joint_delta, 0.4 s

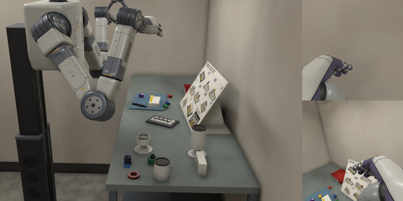R joints 38 29 -6 133 -96 82 -135, 405 -67 493, -20 75 -63, 84 46 28, 96, tips 15 -12 123, 21 106 124, 4 106 125, -13 107 122, -28 104 102. L joints 14 22 71 138 -14 -92 52, 210 683 439, 55 59 -60, 58 -78 -23, 96, tips 15 12 123, 21 -106 124, 4 -106 125, -13 -107 122, -28 -104 102. Torso joints 917. Base. Camera 447 -1429 700, 0 94 -34, 100 1 2

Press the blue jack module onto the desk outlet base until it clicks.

R499500501500501500499500 L500500499501500499500487i495500500m501549480r501544489l503530504 B500500500
